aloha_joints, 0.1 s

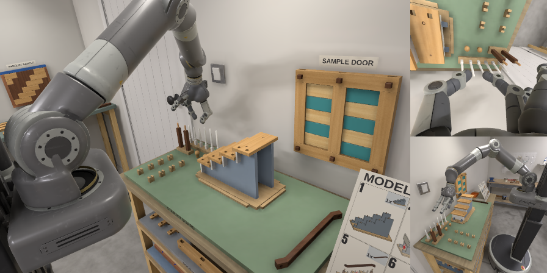R joints -13 52 38 82 -42 49 -65, 603 458 240, 10 28 -96, -30 92 23, 23, tips 0 -27 175, 30 122 159, 0 19 176, -30 118 163. Torso joints 881. Base. Camera 93 -557 647, 43 81 -41, 86 -50 -11
[-0.221, 0.902, 0.661, 1.423, -0.733, 0.853, -1.133, 0.15, 0.000, -0.027, 0.175, 0.030, 0.122, 0.159, 0.000, 0.019, 0.176, -0.030, 0.118, 0.163, 0.881, 0.000, 0.000, 0.000]

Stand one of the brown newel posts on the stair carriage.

[-0.270, 0.944, 0.673, 1.373, -0.781, 0.846, -1.239, 0.19, 0.000, -0.027, 0.176, 0.030, 0.124, 0.157, 0.000, 0.024, 0.178, -0.030, 0.125, 0.156, 0.881, 0.000, 0.000, 0.000]
